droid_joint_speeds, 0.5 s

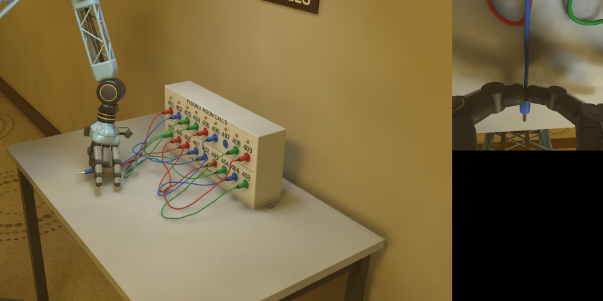R joints -30 53 -25 126 -138 -27 -125, 468 41 28, -27 -9 -96, 10 -99 6, 0, tips 0 -15 157, 30 110 167, 0 8 160, -30 108 170. Torso joints 663. Base. Camera 137 -1589 888, 40 81 -43, 90 -43 3

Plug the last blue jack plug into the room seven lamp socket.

[-0.05, -0.07, -0.06, 0.02, -0.05, -0.06, 0.03, 1.00, 0.000, -0.002, 0.001, 0.000, -0.009, 0.007, 0.000, 0.005, 0.005, 0.000, 0.000, 0.000, 0.000, 0.000, 0.000, 0.000]
